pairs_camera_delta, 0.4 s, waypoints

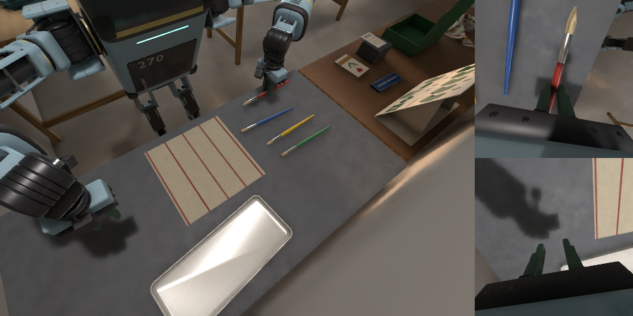R -301 140 492, -4 48 88, 81 -49 31, 35. L 118 -265 859, -5 49 87, -60 -71 37, 13. Base. Camera 660, 5 -48 -88

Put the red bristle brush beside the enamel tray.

R: position x=+0 y=+1 z=+0 rotation rx=+0.0 ry=+0.0 rz=+0.1 | L: position x=-89 y=+107 z=-88 rotation rx=+0.1 ry=+0.6 rz=+0.8 grip=-4 | base forward=+0 left=+0 turn_left=+0.0
